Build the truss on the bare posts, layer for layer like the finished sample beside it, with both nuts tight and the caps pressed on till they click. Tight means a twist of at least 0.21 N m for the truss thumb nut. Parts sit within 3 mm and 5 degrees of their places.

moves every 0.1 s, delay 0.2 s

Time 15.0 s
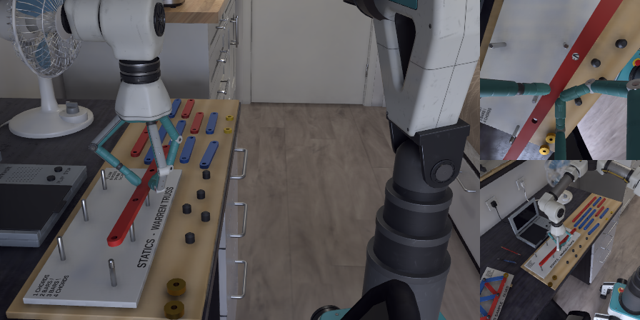C527 R463610431500600500600500495011t500479667i503505667m493505666e469511516

hold
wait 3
R498501500502500503500
R495504501503499505500
R493507501504498507500
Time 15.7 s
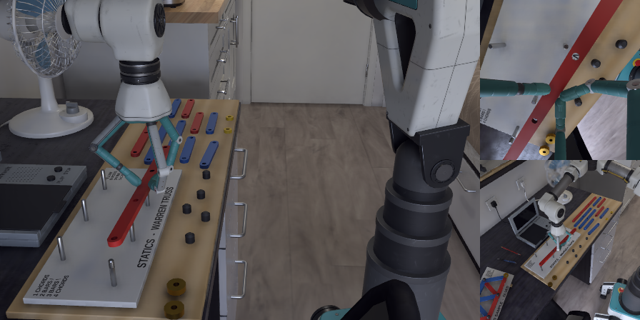C527 R463610431500600500600500495011t500479667i503505667m493505666e469511516

R493508502504498507500
R495509502503499505500
R498509501502500503500
R500507499
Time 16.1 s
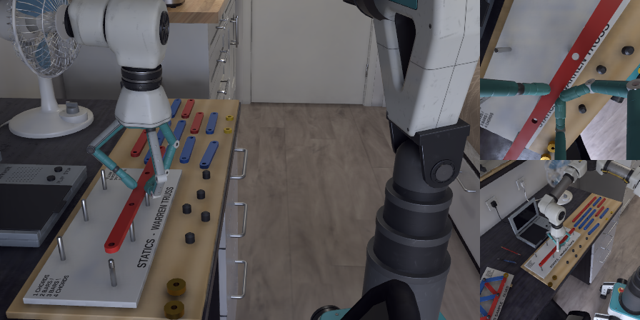C527 R461612432494600503600507497011t500479667i503505667m493505666e469510513

R500505499
R501504499
R501503500
R501503499
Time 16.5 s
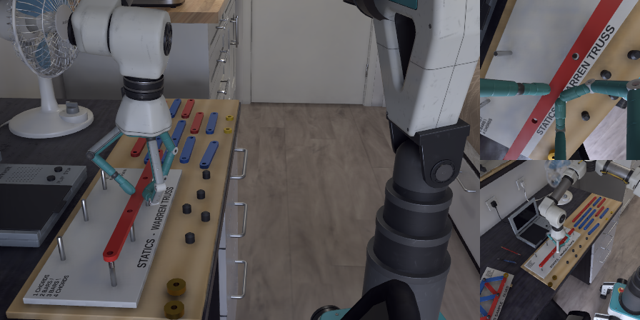C527 R460615432491599505600509497011t500479667i503505667m493505666e468510511

R501502499
hold
hold
hold
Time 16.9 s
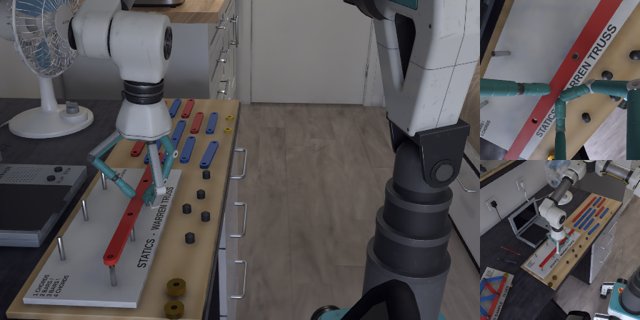C527 R459616432491599505600509497011t500479667i503505667m493505666e468511511

R501505500
R501511500
R501516500
R501517499e498508496
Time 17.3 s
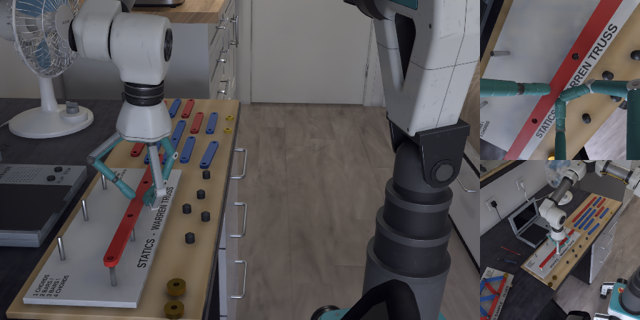C527 R459618432491599505600509497011t500479667i503505667m493505666e468512511

R502517499
R501516499
R501512499
R501508500
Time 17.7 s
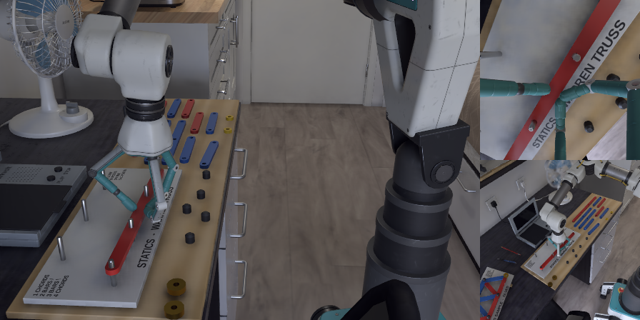C527 R460624432491599505600509497011t500479667i503505667m493505666e468514510

hold
hold
hold
Rt500504498i498497498m502498498
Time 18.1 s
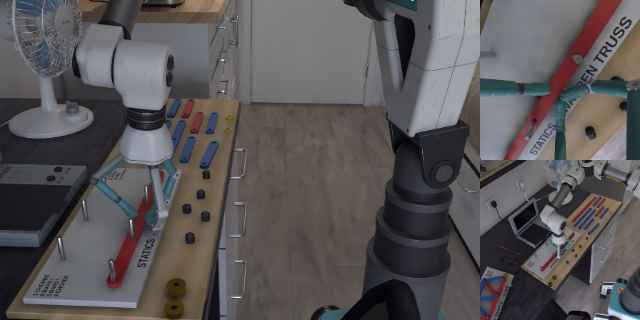C527 R459627432491599505600509497011t500479667i503505667m493505666e467516509

Rt500501499i499499499m501499499
Rt500499500i501500500m499500500
Rt500498500i501501500m499501500
Rt500498500i502501500m498502500
Rt500494500i510505500m491506501
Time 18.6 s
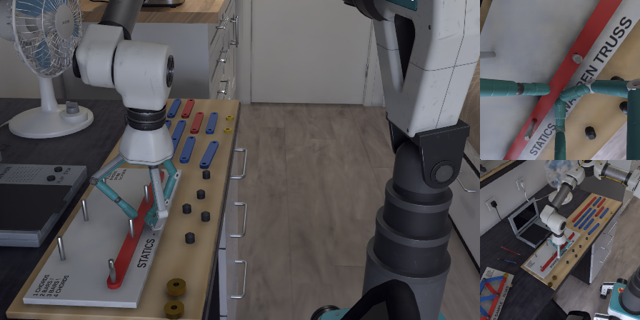C527 R460627432491599505600509497012t500478667i504505667m492505666e467516509

Ri514506500m490505501
Rt500498500i512505500
R501498499t500502500i506502500
R501492499t500504500
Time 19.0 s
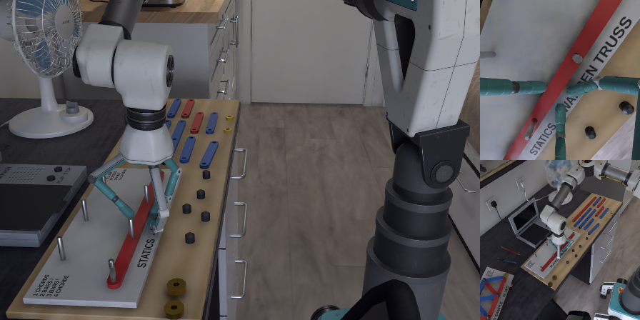C527 R460627432491599505600509497031t500472667i515510667m483510667e467516509

R501483500t500504500
R501473502
R501468507
R502472522500500499500
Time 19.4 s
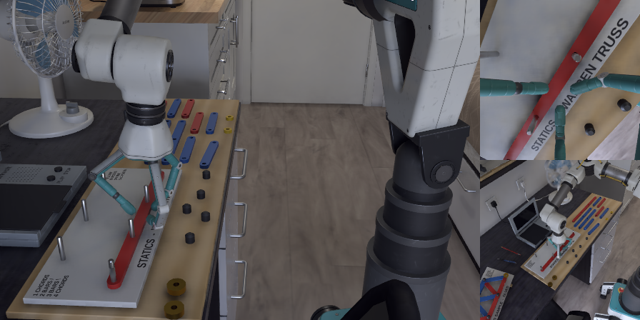C527 R460624432491599505600509497031t500477667i519511667m482511667e467515510

R503481539
R503490555499500498500
R503496563e516496564
R504498566499501498500
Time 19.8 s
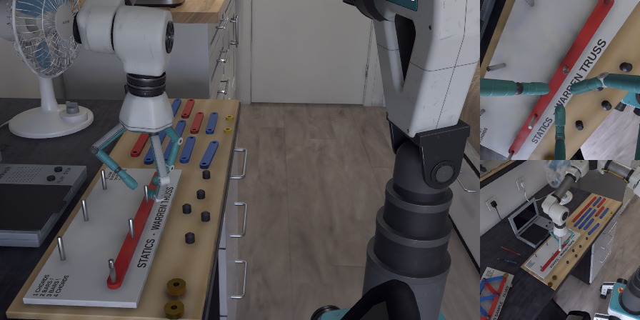C527 R460615441492600505600508497031t500478667i519511667m482511667e469510518

R505499567500501498500
R504499567500501498500
R504499567500501498500
R504499567499500498500e538507564
